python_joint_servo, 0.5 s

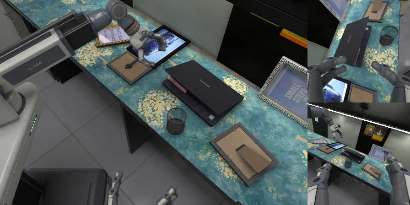R joints 25 98 37 78 -89 -10, 574 -148 344, 46 86 -21, 87 -38 31, 126, tips 0 -75 146, 12 74 147, -12 74 147. L joints 31 102 76 25 -73 18, 614 395 240, 60 -10 -79, -54 -79 -30, 55, tips 0 38 140, 12 -35 136, -12 -35 136. Torso joints 671. Camera 597 -303 908, 0 57 -82, 100 0 0
right.servo_j([0.430, 1.711, 0.037, 1.358, -1.545, -0.180])
right.gripper.move(0.126)
right.move_thumb(0.000, -0.075, 0.146)
right.move_index(0.012, 0.074, 0.147)
right.move_middle(-0.012, 0.074, 0.147)
left.servo_j([0.540, 1.780, 0.076, 0.428, -1.279, 0.319])
left.gripper.move(0.055)
left.move_thumb(0.000, 0.038, 0.140)
left.move_index(0.012, -0.035, 0.136)
left.move_middle(-0.012, -0.035, 0.136)
torso.move(0.671)

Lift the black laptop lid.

left.servo_j([0.295, 1.673, 0.117, -0.037, -1.186, 0.470])
left.gripper.move(0.056)
left.move_thumb(0.000, 0.037, 0.135)
left.move_index(0.012, -0.036, 0.136)
left.move_middle(-0.012, -0.036, 0.136)
